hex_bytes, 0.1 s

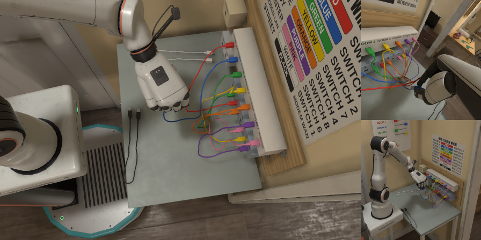R -16 697 307, 11 99 8, 48 2 -88, 0, tips 21 51 177, 23 82 178, 10 63 91, -14 61 81, -31 59 74. Camera 920, -1 95 32, 100 1 0

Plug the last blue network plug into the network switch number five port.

7E37F37D07FD777773FFF80C8187F580B7EE7F580080D7F2800800800800800800
